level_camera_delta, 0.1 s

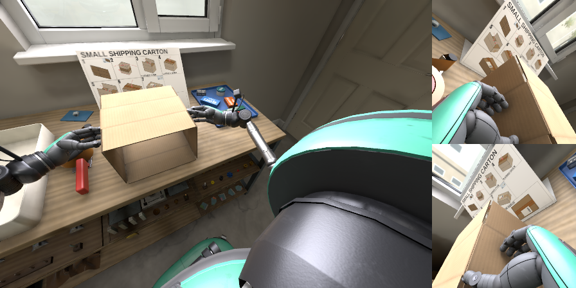R -75 367 462, -91 8 -42, -40 19 90, 57, tips 57 6 118, 21 78 125, 4 78 125, -12 79 122, -27 81 109. L -343 371 335, 90 9 42, 43 -16 -89, 47, tips 15 -15 125, 21 -77 125, 4 -78 125, -13 -79 122, -28 -81 109. Base. Head -39 42. Camera 498, 7 74 66, 100 -9 0

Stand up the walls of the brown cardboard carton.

R495518500495499493485t445537498i499500500m500500500r500500500l500500500 L502502505500501500502t500500500i501497500m500500500r500500500l500500500 B500500500
